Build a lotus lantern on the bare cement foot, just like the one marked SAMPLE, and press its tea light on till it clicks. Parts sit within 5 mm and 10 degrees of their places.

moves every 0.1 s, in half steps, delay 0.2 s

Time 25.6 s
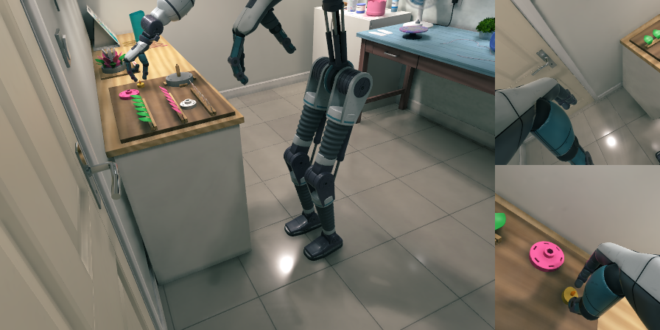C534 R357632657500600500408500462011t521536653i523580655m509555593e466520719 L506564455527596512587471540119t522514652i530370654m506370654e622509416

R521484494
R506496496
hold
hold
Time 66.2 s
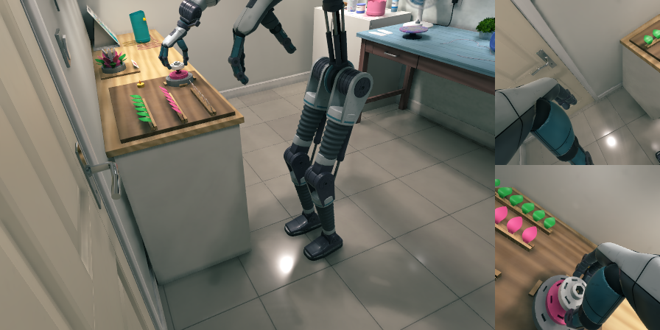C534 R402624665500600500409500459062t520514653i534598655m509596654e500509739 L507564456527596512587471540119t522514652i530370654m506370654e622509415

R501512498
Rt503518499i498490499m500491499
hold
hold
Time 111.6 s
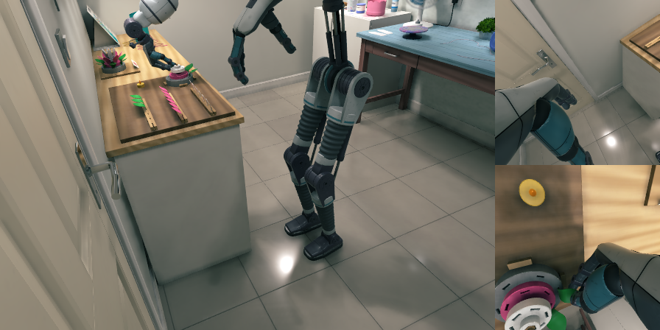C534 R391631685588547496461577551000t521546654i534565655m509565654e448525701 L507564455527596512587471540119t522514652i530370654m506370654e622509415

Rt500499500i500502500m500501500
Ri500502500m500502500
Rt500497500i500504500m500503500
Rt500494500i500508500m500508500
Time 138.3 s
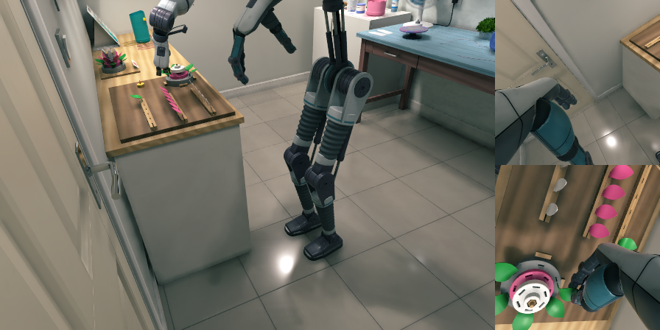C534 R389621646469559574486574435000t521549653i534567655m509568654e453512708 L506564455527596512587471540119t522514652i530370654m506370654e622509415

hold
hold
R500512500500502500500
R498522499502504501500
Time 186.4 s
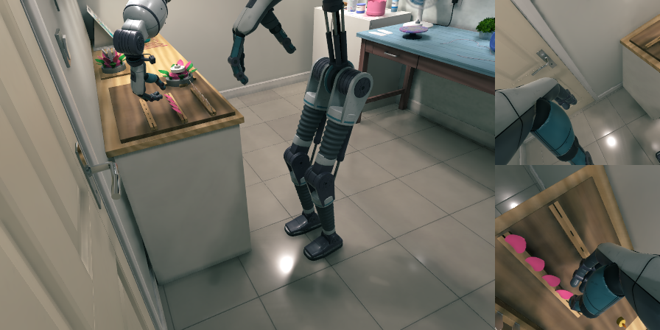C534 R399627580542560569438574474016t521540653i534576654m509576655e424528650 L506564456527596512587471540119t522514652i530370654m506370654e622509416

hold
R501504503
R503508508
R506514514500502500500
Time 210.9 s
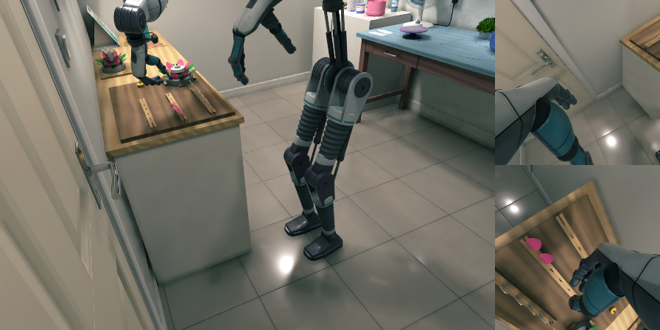C534 R407607569540561568437572473016t521540653i534576655m509576654e422520647 L506563455527596512587471540119t522514652i530370654m506370654e622509416

R510584452
R503588479
R502572496e504534482
R499542502e503514495
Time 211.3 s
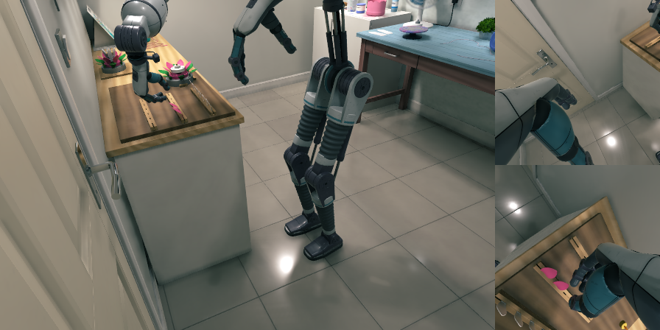C534 R410623557542559569437574475016t521540653i534576655m509576654e422530633 L507564455527596512587471540119t522514652i530370654m506370654e622509415

R501518503
hold
R500500500
hold
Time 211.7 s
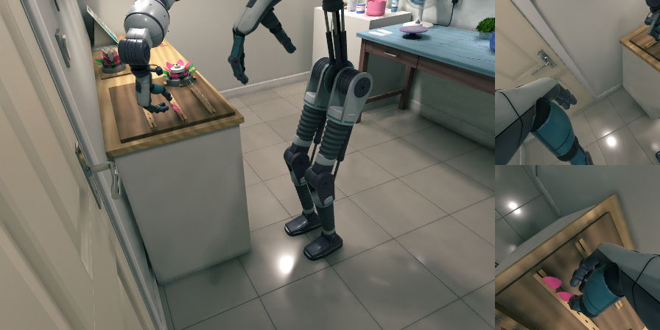C534 R410628557541560568437573474016t521540653i534576655m509576654e422532632 L507564456527596512587471540119t522514652i530370654m506370654e622509416

R500502500
R505506504
R509512509499500497500
R511516514
R512518517
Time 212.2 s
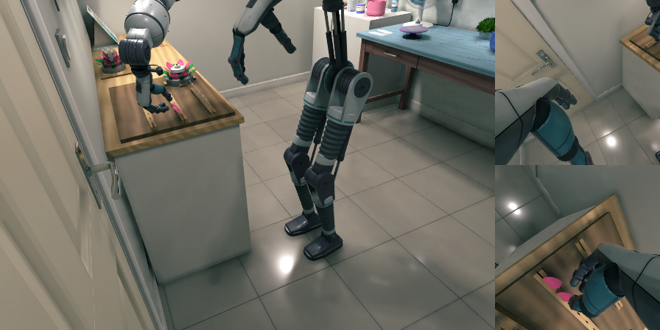C534 R410629557541560568437573474016t521540653i534576655m509576654e422532633 L507564455527596512587471540119t522514652i530370654m506370654e622509415

R511518519
R510514516
R506510510
R502506505
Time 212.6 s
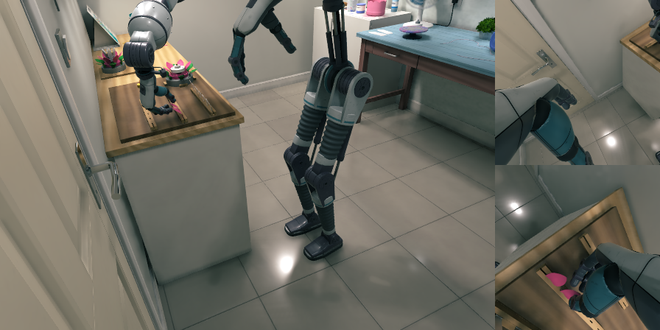C534 R413632561542560568438574474016t521540653i534576655m509576654e423534636 L507564456527596512587471540119t522514652i530370654m506370654e622509416

hold
R500500500
Rt500502500i500497500m500498500
Rt500506500i500494500m500495500
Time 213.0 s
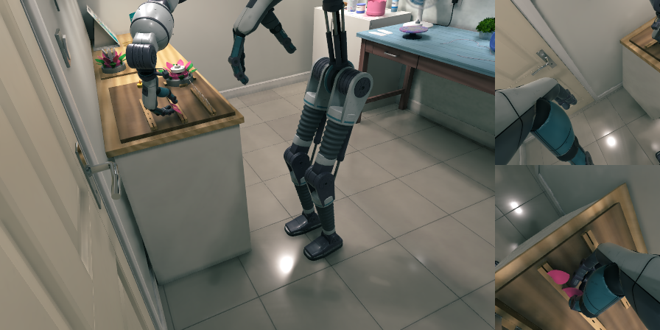C534 R413633562542560568438574474016t521540653i534576655m509576654e423535636 L507564455527596512587471540119t522514652i530370654m506370654e622509416

Ri500494500m500495500
Rt500505500i499494500m500495500
Rt500505500i499494500m500495500
Rt500505500i500494500m500495500
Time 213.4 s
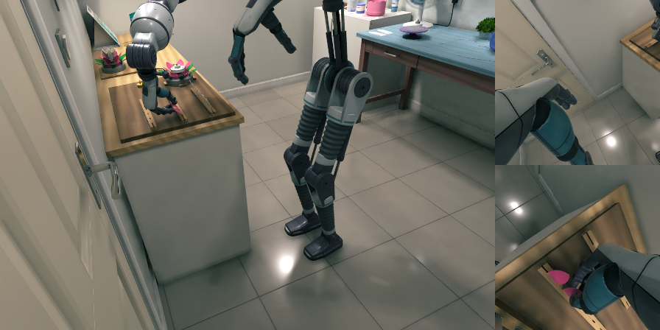C534 R413633562542560568438574474005t522546653i534570655m509571655e423535636 L507564456527596512587471540119t522514652i530370654m506370654e622509415

Rt500502499i500498499m500499499
Rt500504498i499497498m500500499
Rt501506497i499497498m499499499
hold
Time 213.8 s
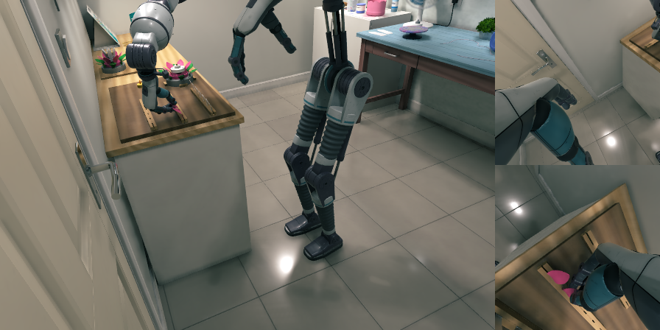C534 R413633562542560568438574474000t521548653i534567655m509567654e423535636 L507564456527596512587471540119t522514652i530370654m506370654e622509415

hold
R498496499t500505499i499496499
R498492499
R498486499
R500482500
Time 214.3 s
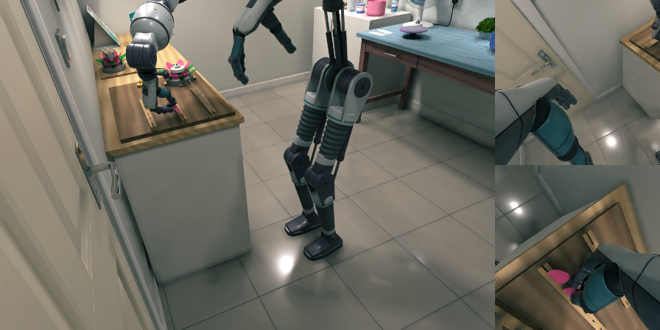C534 R413633562542560568438574474000t522549653i534567655m508567654e423534636 L507564456527596512587471540119t522514652i530370654m506370654e622509416

R500472500
R500460500
R500440500e494466508
R500430500e493458510
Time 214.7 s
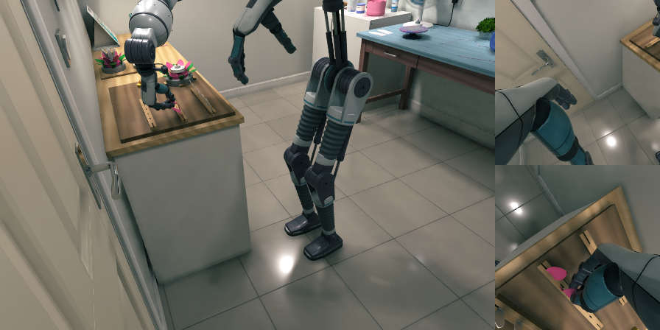C534 R413627562542560568438573473000t521549653i533566655m508567654e423532638 L507564455527596512587471540119t522514652i530370654m506370654e622509416

R501434498
R501452498
R500474500m500497499
hold
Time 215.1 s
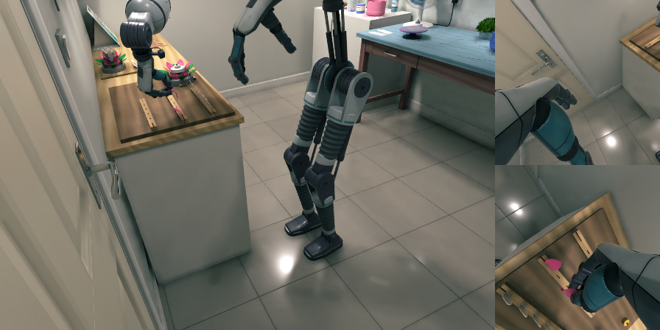C534 R413614562542560568438573473000t521549653i533566655m508567654e422525640 L507564456527596512587471540119t522514652i530370654m506370654e622509415

hold
R500500500
R499498502
R499488515500496500500
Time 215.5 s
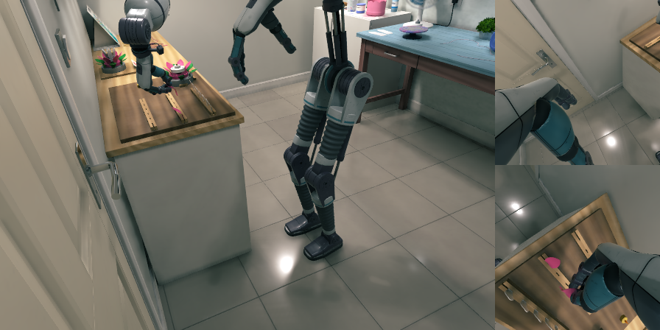C534 R413613562542560568438574474000t521549653i533566655m509567654e422524640 L506564456527596512587471540119t522514652i530370654m506370654e622509415

R497478534497488501500
R492470567495476502500
R488472597495466502500e519466603
R485480622492458503500e531466627
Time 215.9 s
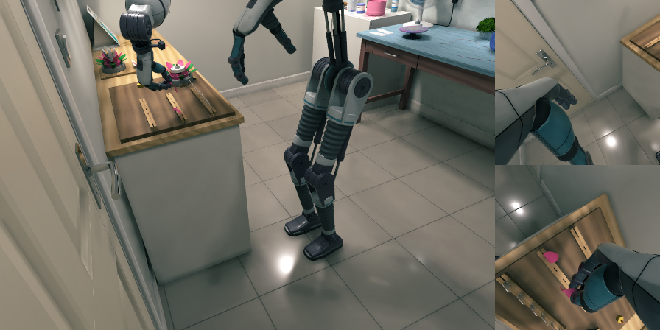C534 R412609569535562570440573467000t521549653i533566655m509567654e423521648 L506564455527596512587471540119t522514652i530370654m506370654e622509415

R483488630490454502500e543474639
R483496634491452500500e556482645
R483498634491452500500e568486643
R480498635492452498500e582486642
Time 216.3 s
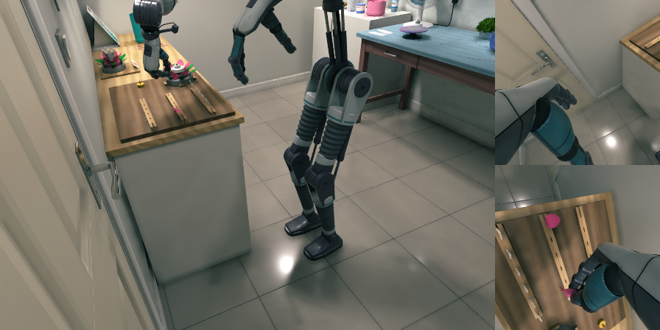C534 R408607595511567574453569445000t521549653i533566655m509567654e431516676 L507564456527596512587471540119t522514652i530370654m506370654e622509416

R481500638492452498500e593488637
R481500638493452496500e602490632
R483502634491452496500e606494619
R484520619493458496500e597502597
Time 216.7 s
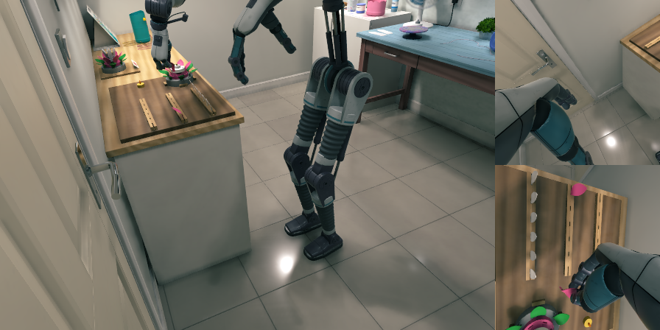C534 R403607623486571569477565428000t521549653i533566655m509567654e450513705 L507564455527596512587471540119t522514652i530370654m506370654e622509416

R485534599495466497500e577502569
R489540564496478498500
R496538531499488497500
R497524510
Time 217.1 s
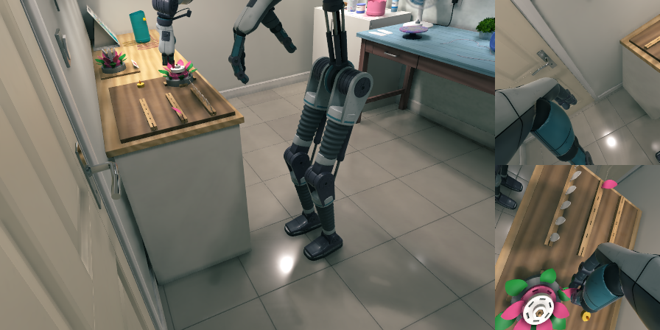C534 R399612644471575560497562421000t521549653i533566655m509567654e466513720 L507564456527596512587471540119t522514652i530370654m506370654e622509416

hold
hold
hold
hold
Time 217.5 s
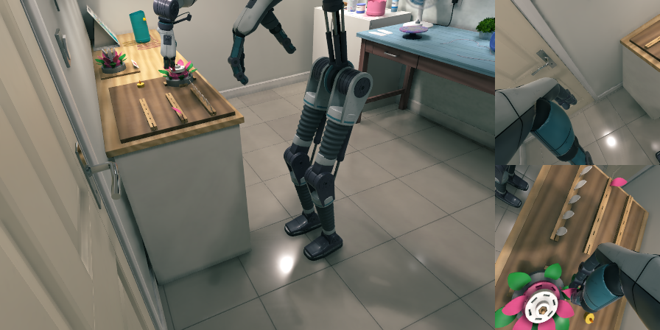C534 R399616645471575559499562421000t521549653i533566655m509567654e466514720 L506564455527596512587471540119t522514652i530370654m506370654e622509415

hold
R505504507498498504500
R508508515499498506500
R509512522
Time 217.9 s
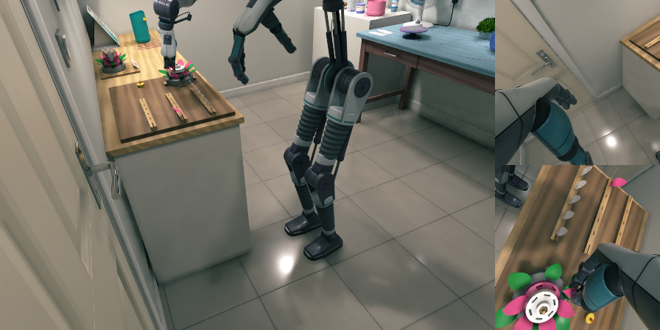C534 R399616645470575559499562421000t521549653i533566655m509567654e467514721 L506564455527596512587471540119t522514652i530370654m506370654e622509416

R506514519
R503518513
R500520504
R500516500
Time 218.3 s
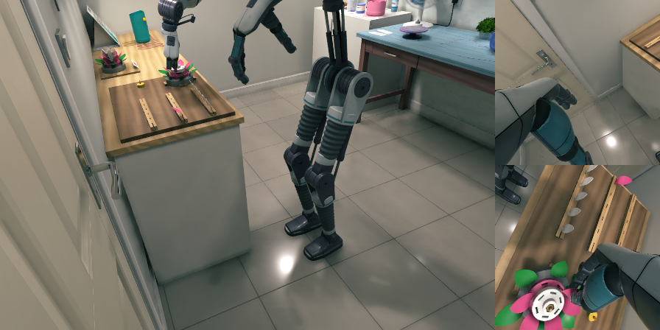C534 R401619649468574559498561421000t521549653i533566655m509567654e470514723 L507564456527596512587471540119t522514652i530370654m506370654e622509416

R498510499
R497506501
R497506501
R496506500
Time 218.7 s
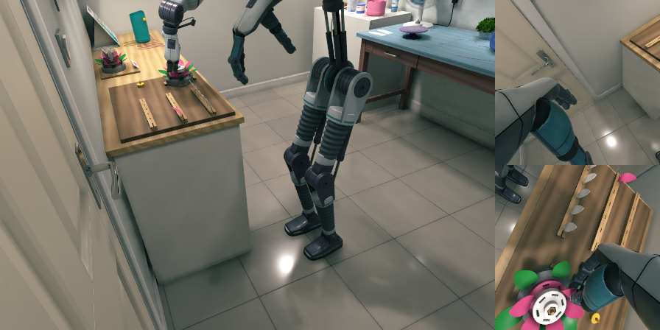C534 R400621649468574559498562421000t521549653i533566655m509567654e469515722 L507564455527596512587471540119t522514652i530370654m506370654e622509415

R496506500t501504499i500498499m500497498
R503508499500500509500
R512508499502500519500
R518510500502500523500
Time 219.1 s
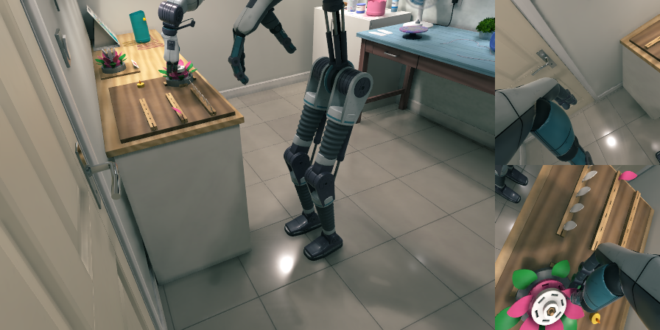C534 R400623649467574559497562421000t521548653i534566655m509567654e469515722 L506564455527596512587471540119t522514652i530370654m506370654e622509416

R516510499503498521500m500498499
R512512499501498516500t501503499
R505512498501498512500
R503508499m500499499
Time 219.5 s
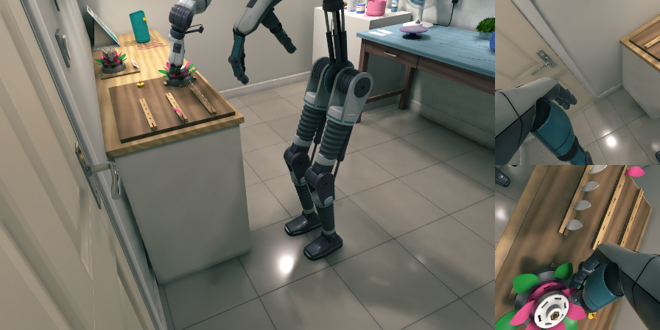C534 R402624649456567560488562422000t522548653i534566655m509567654e472516724 L507564456527596512587471540119t522514652i530370654m506370654e622509416

hold
hold
hold
R500500500t500501500i500499500m500499500
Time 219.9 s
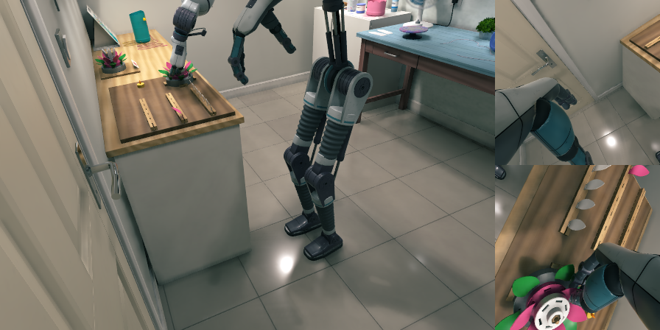C534 R402625649454566560487562422000t522548653i534566655m509567653e472517724 L506564455527596512587471540119t522514652i530370654m506370654e622509416

Rt500499500i500499500m500500501
Ri500501500m500501500
hold
Rt500499500i500502500m500502500
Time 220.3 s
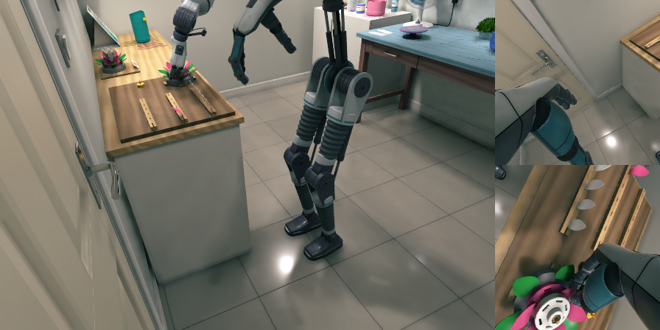C534 R402625649454566560487562422000t521547653i534566655m509568654e472517724 L507564455527596512587471540119t522514652i530370654m506370654e622509416

Ri500502500m500502500
Rt500495500i500505500m500505500
Rt500494500i500508500m500506500
hold
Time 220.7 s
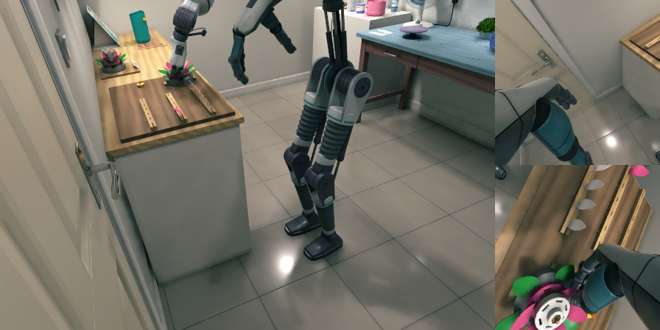C534 R402625649454566560487562422005t521545653i534569655m509571654e472517724 L507564456527596512587471540119t522514652i530370654m506370654e622509416

Rm500503501
hold
Ri500501500
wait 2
R504496497i500502500
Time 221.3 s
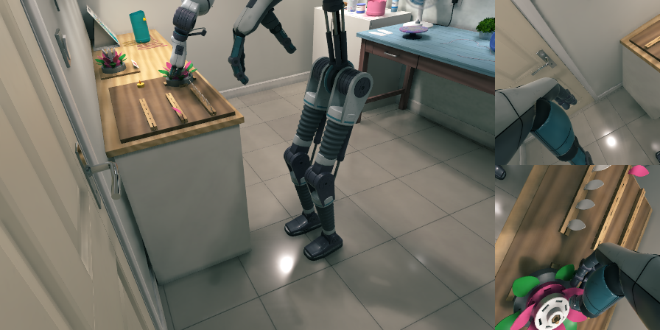C534 R402625649454566560487562422015t521540653i534575654m509576655e472517724 L507564456527596512587471540119t522514652i530370654m506370654e622509416

R507488490
R513472482500502500500
R517456475i500499500
R516440459501506498500
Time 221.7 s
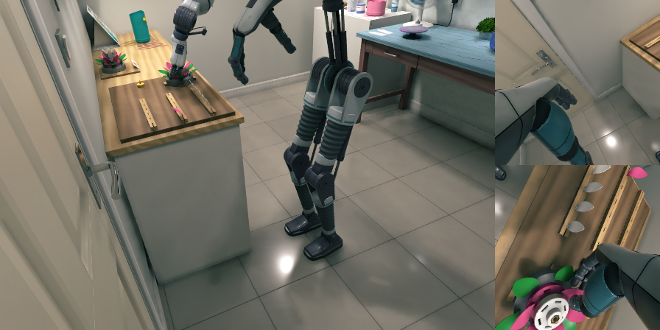C534 R404623647455566560487562422016t521540653i534577654m509576655e472516724 L507564456527596512587471540119t522514652i530370654m506370654e622509415

R511430441503514499500
R507440412504524497500e423494440
R505458389504534495500e390496406
R503476372506538496500e373502378
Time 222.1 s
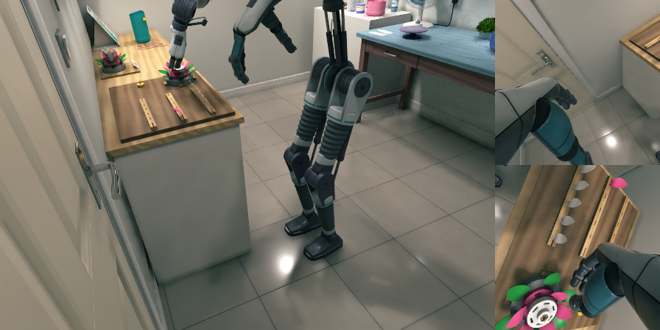C534 R407610636461566564480562424015t521540653i534576654m509576655e465515719 L507564456527596512587471540119t522514652i530370654m506370654e622509415

R506492365507542495500e375510361
R508498361505542494500e386514351
R508496361504542495500e405516349
R509498364503540495500e422518350
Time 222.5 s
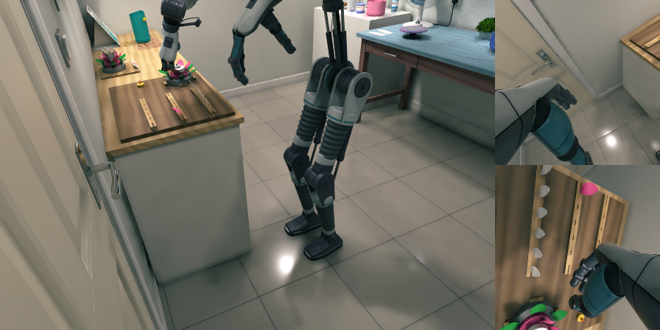C534 R409607609484564575462566435015t521540653i534576654m509576655e440517692 L506564455527596512587470540119t522514652i530370654m506370654e622509415

R508500366503540495500e435518355
R507502368503540495500e449522359
R505500367501542494500e460524363
R504500368501540494500e471522368
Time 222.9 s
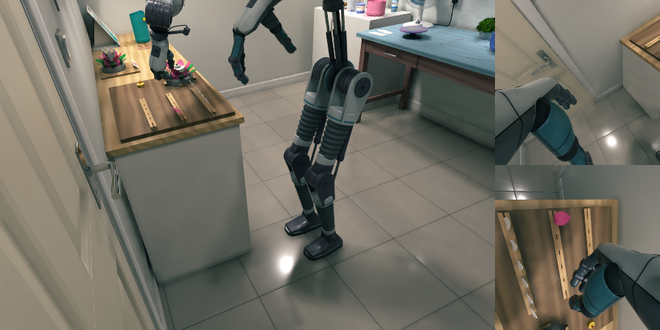C534 R412607581509562578448570451015t521540653i534576654m509576655e426521661 L507564456527596512587470540119t522514652i530370654m506370654e622509415

R508508375501540494500e480526372
R507522385500536496500e491532386
R504540402499530497500e498538403
R505574436499520497500e506548429
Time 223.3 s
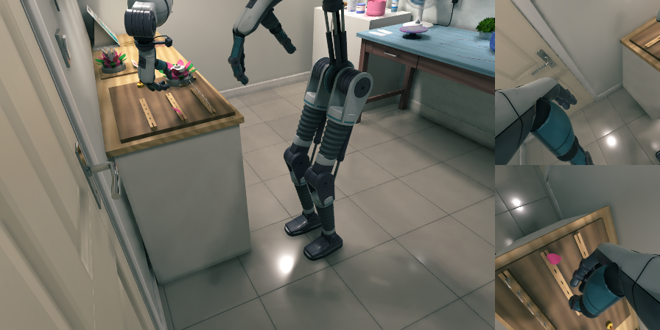C534 R414608555534560572439573468015t521540653i534576654m509576655e421526635 L507564455527596512587471540119t522514652i530370654m506370654e622509415

R502592465498510499500e510552456
R499582488497504501500e511542478
R500560500
R500532504
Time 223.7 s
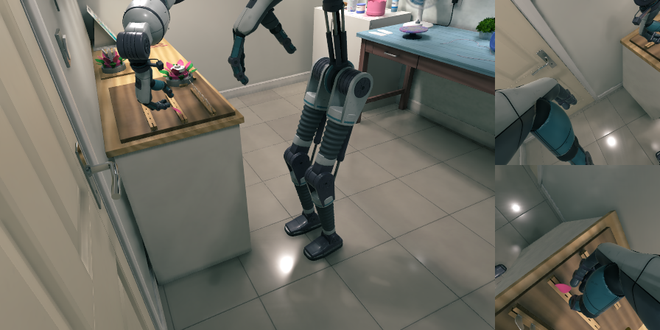C534 R415624544542559568438574475015t521540653i534576654m509576655e423536623 L506564455527596512587471540119t522514652i530370654m506370654e622509415

hold
hold
hold
R503506504
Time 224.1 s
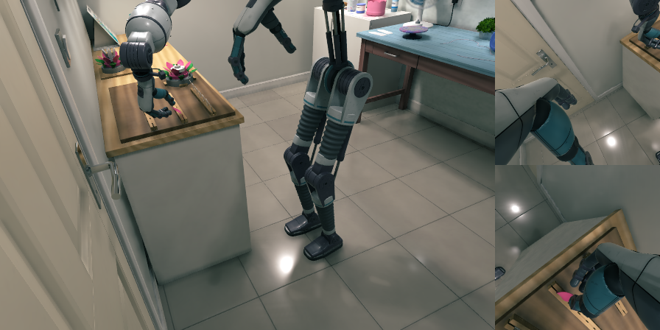C534 R415628545542560568437573474015t521540653i534576654m509576655e424538623 L507564456527596512587471540119t522514652i530370654m506370654e622509416

R503510508
R507516512
R510518516
R511518519
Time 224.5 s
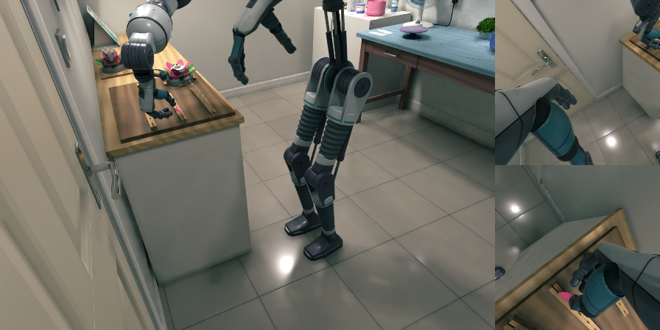C534 R416630546542560568437573474015t521540653i534576654m509576655e424539624 L507564455527596512587471540119t522514652i530370654m506370654e622509416

R511516519
R509512513
R505508509
R501504503
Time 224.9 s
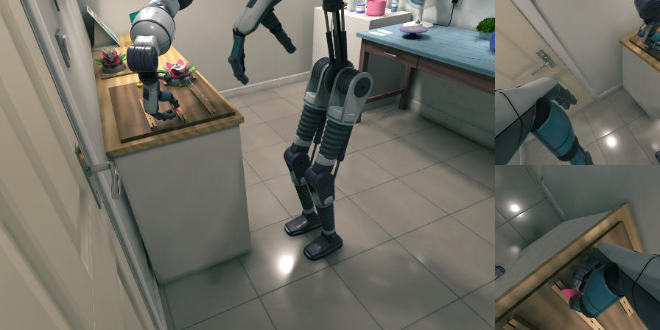C534 R418633550542560568437573474015t521540653i534576654m509576655e424540627 L507564456527596512587471540119t522514652i530370654m506370654e622509416

hold
Rt500501500i500499500m500498500
Rt500505500i500496500m500495500
Rm500495500
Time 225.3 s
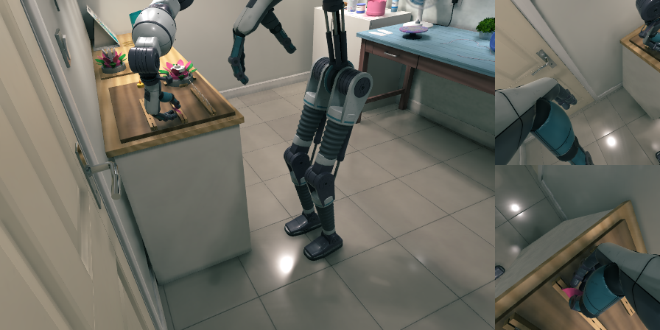C534 R418634550542560568437573474015t521540653i534576654m509575655e424541628 L507564455527596512587471540119t522514652i530370654m506370654e622509416

Rt500505500i500496500m500494500
Rt500504500i500496500m500494500
Rt500504500i500496500m500494500
Rt500499500i500495500
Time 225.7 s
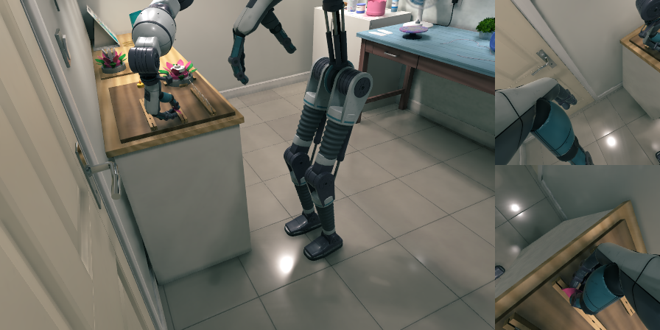C534 R418634550542560568437573474003t522546653i534571654m509568655e424541628 L507564456527596512587471540119t522514652i530370654m506370654e622509416

Rt500499500i500495500
Rt500504499i499500500m500498499
Rt501509498i499500499m499498499
hold
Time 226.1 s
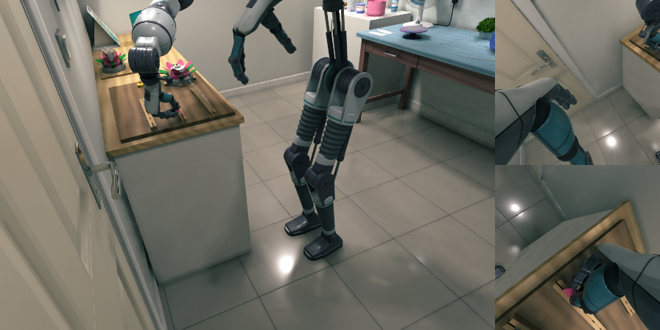C534 R418634550542560568437573474000t521546654i534566655m509565655e424541627 L507564455527596512587471540119t522514652i530370654m506370654e622509416

Ri500498499m499497498
Rt500506498
Rm500496498
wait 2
R500496500
R500492500
R498488499
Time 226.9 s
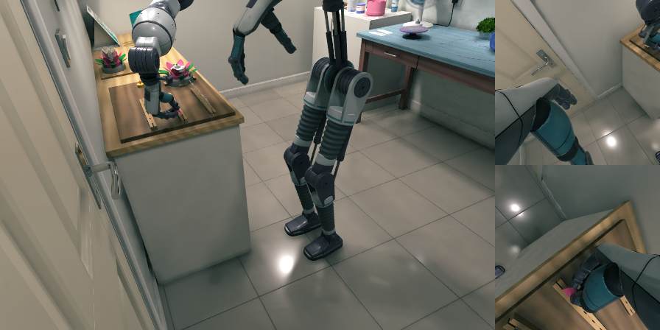C534 R418634550542560568437573474000t521548653i534567654m509565654e424541628 L507564456527596512587471540119t522514652i530370654m506370654e622509416

R498482499
R500472500
R500458500e494474504
R500442500e490466506
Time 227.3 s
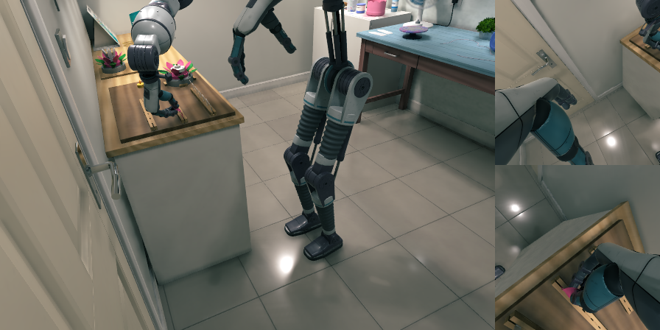C534 R418630550542560568437573474000t521548653i534567654m509565655e424539628 L507564455527596512587471540119t522514652i530370654m506370654e622509416

R499430502e491462509
R501438503501500498500
R498450499
R501474498
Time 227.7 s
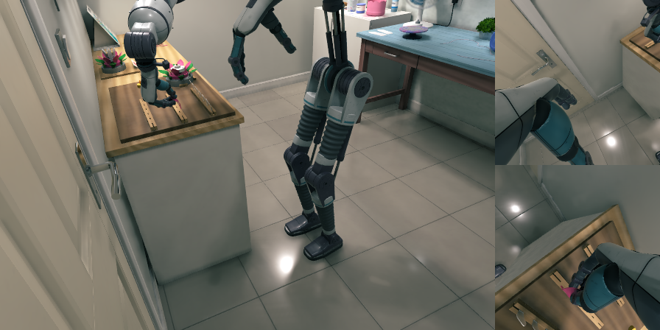C534 R418618550541561568437573474000t521548653i534567654m509565655e422532631 L507564455527596512587471540119t522514652i530370654m506370654e622509416

hold
hold
hold
R502490514500492500500
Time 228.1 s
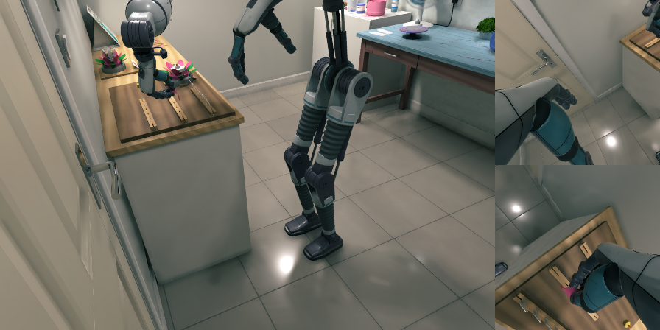C534 R418613550542560568437573474000t521548653i534567654m509565655e422530631 L507564455527596512587471540119t522514652i530370654m506370654e622509415

R502478532498480499500
R505470558496464500500
R507470581494450499500
R508478597495440497500e511466605
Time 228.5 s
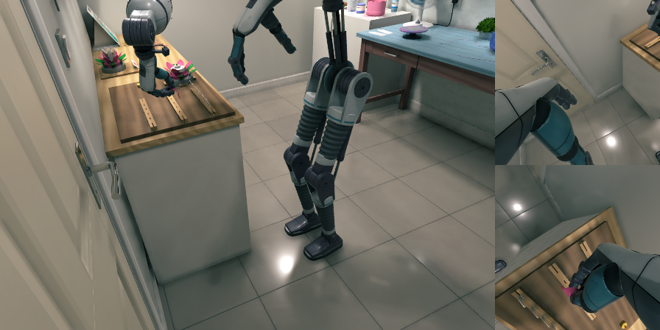C534 R418611554535561571440573467000t521548653i534567654m509565655e422527638 L506564455527596512587471540119t522514652i530370654m506370654e622509416

R507486604495438496500e520468614
R510496607495436496500e530476621
R507498608494436495500e539478628
R509502609495436493500e549480631
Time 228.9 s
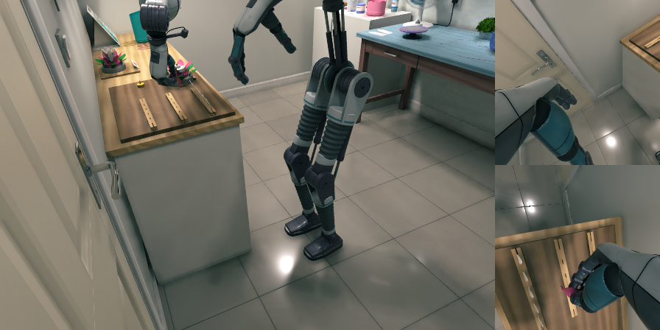C534 R418607575503564577461572442000t521548653i534567654m509565655e426521661 L507564456527596512587471540119t522514652i530370654m506370654e622509416

R508500611496436494500
R506496610496436494500
R507500613499436493500
R505500612500436491500
